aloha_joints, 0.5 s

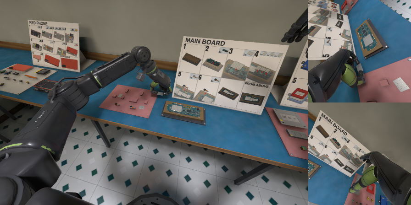R joints 113 43 -67 81 -102 101 -144, 533 -254 326, 0 0 -100, 100 0 0, 96, tips 15 -12 123, 21 106 124, 4 106 125, -13 107 122, -28 104 102. L joints 78 32 -66 76 91 -76 -43, 571 125 34, 10 13 -99, -17 98 11, 13, tips 17 -27 107, 18 -66 108, 7 -45 64, -10 -42 58, -22 -41 53. Torso joints 229. Base. Head 16 44. Camera 102 22 442, 69 20 -70, 27 -96 0
[1.356, 0.561, -1.153, 1.322, 1.582, -1.330, -0.755, 0.14, 0.017, -0.027, 0.107, 0.018, -0.066, 0.108, 0.007, -0.045, 0.064, -0.010, -0.042, 0.058, -0.022, -0.041, 0.053, 1.977, 0.744, -1.174, 1.421, -1.783, 1.770, -2.521, 1.00, 0.015, -0.012, 0.123, 0.021, 0.106, 0.124, 0.004, 0.106, 0.125, -0.013, 0.107, 0.122, -0.028, 0.104, 0.102, 0.229, 0.000, 0.000, 0.000, 0.278, 0.769]

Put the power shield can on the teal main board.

[1.402, 0.733, -1.297, 1.694, 0.990, -1.348, -0.047, 0.00, 0.017, -0.031, 0.105, 0.018, -0.062, 0.107, 0.007, -0.045, 0.065, -0.011, -0.042, 0.058, -0.021, -0.041, 0.053, 1.977, 0.742, -1.175, 1.419, -1.784, 1.769, -2.522, 1.00, 0.015, -0.012, 0.123, 0.021, 0.106, 0.124, 0.004, 0.106, 0.125, -0.013, 0.107, 0.122, -0.028, 0.104, 0.102, 0.229, 0.000, 0.000, 0.000, 0.278, 0.769]
